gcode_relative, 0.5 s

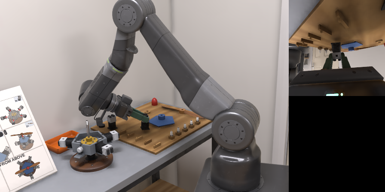R 416 -208 891, -71 -44 -54, 53 -85 0, 25. Base. Camera -26 988 1424, 32 -89 -33, -94 -32 -6

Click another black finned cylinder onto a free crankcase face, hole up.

G91 G1 X83.4 Y56.9 Z12.4 A25.4 B-31.1 C32.2 S0.3
